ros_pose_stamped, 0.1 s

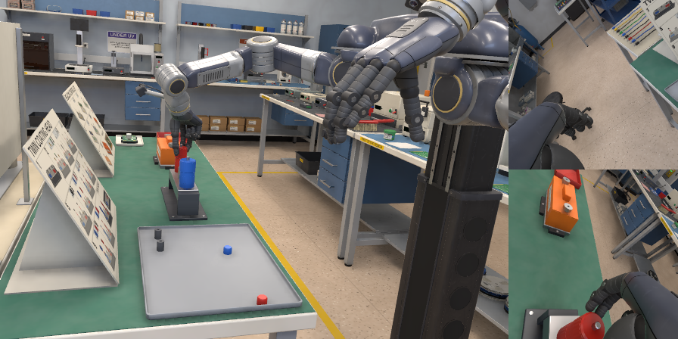R 478 -461 1005, 0 0 -100, -52 -86 0, 42, tips 15 18 124, 24 76 125, 7 75 125, -10 41 60, -22 41 54. L 362 380 1226, 0 0 -100, -100 0 0, 96, tips 15 12 123, 21 -106 124, 4 -106 125, -13 -107 122, -28 -104 102. Base. Camera 664 867 1314, -29 -92 -26, -96 28 8
right_pose: {position: {x: 0.4779, y: -0.4608, z: 1.0047}, orientation: {x: 0.963, y: -0.268, z: 0.000, w: 0.000}}
right_gripper: {position: 0.0422}
right_thumb: {thumb_x: 0.0150, thumb_y: 0.0183, thumb_z: 0.1242}
right_index: {index_x: 0.0235, index_y: 0.0758, index_z: 0.1251}
right_middle: {middle_x: 0.0065, middle_y: 0.0751, middle_z: 0.1254}
right_ring: {ring_x: -0.0102, ring_y: 0.0410, ring_z: 0.0599}
right_little: {little_x: -0.0221, little_y: 0.0405, little_z: 0.0539}
left_pose: {position: {x: 0.3620, y: 0.3802, z: 1.2259}, orientation: {x: 0.705, y: -0.709, z: -0.002, w: 0.001}}
left_gripper: {position: 0.0960}
left_thumb: {thumb_x: 0.0151, thumb_y: 0.0120, thumb_z: 0.1231}
left_index: {index_x: 0.0211, index_y: -0.1057, index_z: 0.1242}
left_middle: {middle_x: 0.0040, middle_y: -0.1062, middle_z: 0.1253}
left_ring: {ring_x: -0.0125, ring_y: -0.1069, ring_z: 0.1215}
left_little: {little_x: -0.0281, little_y: -0.1044, little_z: 0.1022}
base: {forward: 0.0000, left: 0.0000, turn_left: 0.000}

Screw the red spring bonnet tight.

right_pose: {position: {x: 0.4773, y: -0.4620, z: 1.0052}, orientation: {x: 0.996, y: -0.092, z: -0.001, w: 0.000}}
right_thumb: {thumb_x: 0.0156, thumb_y: 0.0183, thumb_z: 0.1243}
right_index: {index_x: 0.0233, index_y: 0.0757, index_z: 0.1249}
right_middle: {middle_x: 0.0065, middle_y: 0.0758, middle_z: 0.1254}
right_ring: {ring_x: -0.0102, ring_y: 0.0402, ring_z: 0.0630}
right_little: {little_x: -0.0221, little_y: 0.0405, little_z: 0.0569}
left_pose: {position: {x: 0.3614, y: 0.3800, z: 1.2263}, orientation: {x: 0.706, y: -0.709, z: -0.002, w: 0.000}}
